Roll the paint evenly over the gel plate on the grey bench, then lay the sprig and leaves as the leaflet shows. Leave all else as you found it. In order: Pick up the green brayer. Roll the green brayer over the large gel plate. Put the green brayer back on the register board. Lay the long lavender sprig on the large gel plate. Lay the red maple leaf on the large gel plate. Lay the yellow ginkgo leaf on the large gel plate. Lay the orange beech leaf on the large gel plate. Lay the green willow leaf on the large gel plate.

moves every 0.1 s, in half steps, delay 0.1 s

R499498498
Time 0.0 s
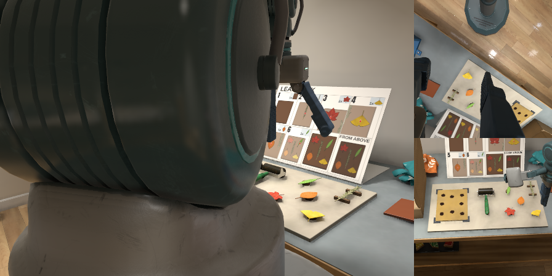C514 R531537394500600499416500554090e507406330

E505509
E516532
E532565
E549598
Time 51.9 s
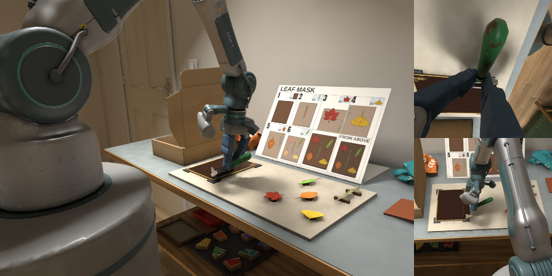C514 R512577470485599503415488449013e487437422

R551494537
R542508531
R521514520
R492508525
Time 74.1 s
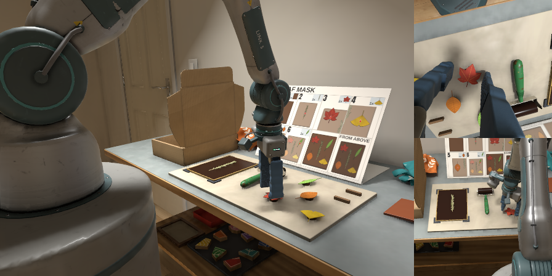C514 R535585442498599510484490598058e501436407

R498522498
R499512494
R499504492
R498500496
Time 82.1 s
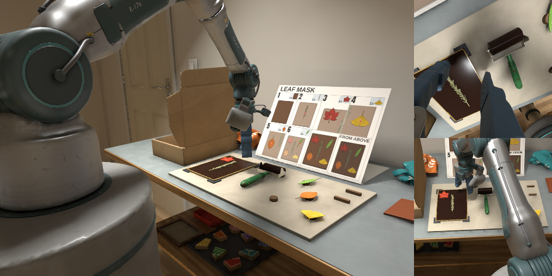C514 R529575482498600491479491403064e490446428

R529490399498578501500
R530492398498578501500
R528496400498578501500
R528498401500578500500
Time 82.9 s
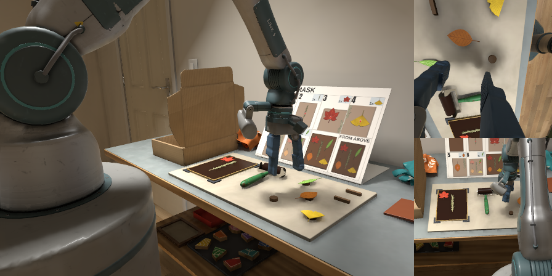C514 R542575439489599499402489485064e503434403

R528506405498576500500
R525504412500570500500
R520502430499554498500
R514502451499538498500
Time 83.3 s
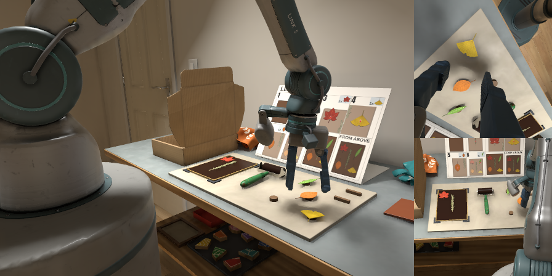C514 R549577419490599505409489539064e508432391

R505500475497520499500
hold
hold
hold
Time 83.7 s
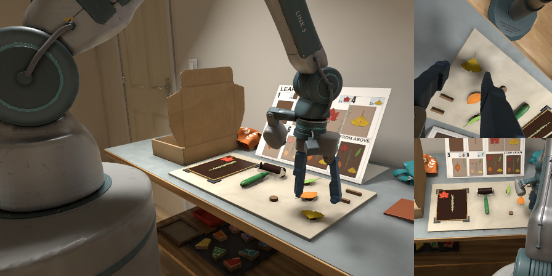C514 R550577414491599505415489551064e508432389

hold
hold
R497498502
hold
R497498499
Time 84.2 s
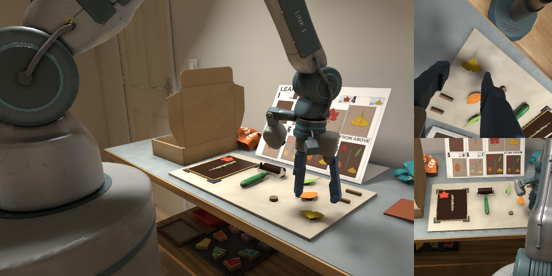C514 R550577414491599505414490551064e508432390

hold
hold
R492512496
R488528493502502499500
R489534495
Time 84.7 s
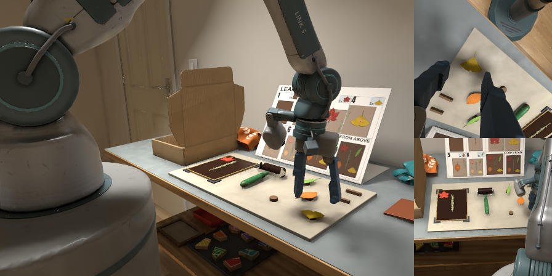C514 R549579414491599505415490551064e510434390

R493530497
R495528496500500500500
R498524497
R501516497
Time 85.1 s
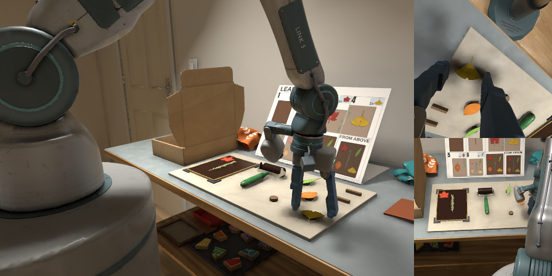C514 R548586413491599506415489551064e513438391

R503508498
R503502498
hold
hold
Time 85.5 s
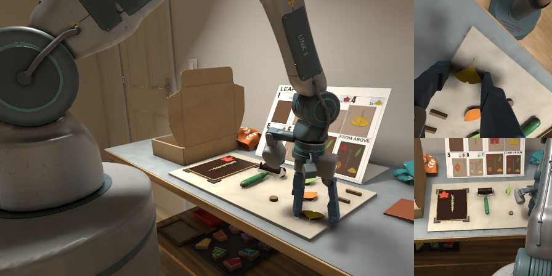C514 R549589413491599506415489551064e514440391

hold
R497498499500500500489
hold
hold
hold
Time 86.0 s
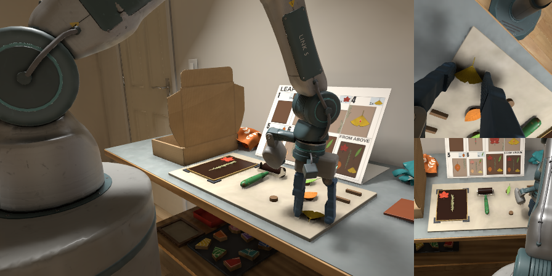C514 R549589413491599505415490552054e514440391

R497492499
R497484499
R497478499
R497476499
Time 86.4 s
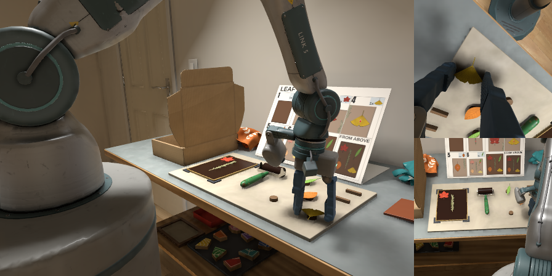C514 R549586413491599506415489551054e513438391

R497482499
R497490499
hold
hold
